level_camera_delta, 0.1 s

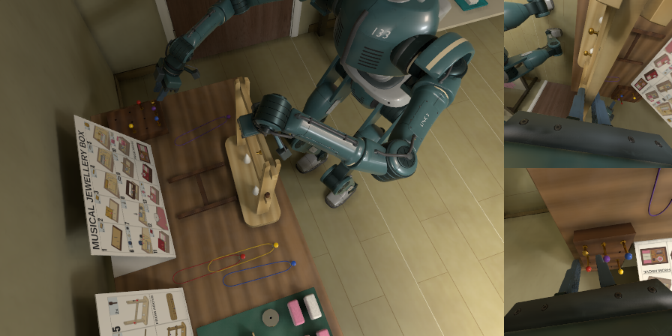R -345 996 780, -54 83 -15, 37 8 -92, 29. L 1 770 491, -15 90 41, -95 -3 -30, 14. Base. Camera 1097, -1 90 44, 100 2 0

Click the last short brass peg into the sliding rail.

R480502502495508491500 L501516499499498496487 B500500500
